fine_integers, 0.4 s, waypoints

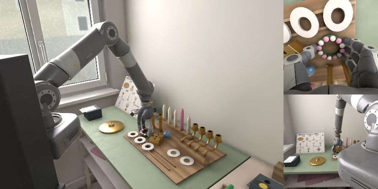R 551 -297 794, 0 0 -100, 88 47 0, 82, tips 0 -53 176, 30 43 178, 0 52 178, -30 44 178. Base. Camera -497 -482 1405, 93 18 -33, 18 -98 -5
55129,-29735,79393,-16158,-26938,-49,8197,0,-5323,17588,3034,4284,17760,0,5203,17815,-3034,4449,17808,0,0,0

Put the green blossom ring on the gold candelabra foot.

56207,-26316,82861,-16287,-26890,-29,6693,0,-4414,17507,3034,4048,17705,0,4058,17720,-3034,4290,17796,16,0,-6
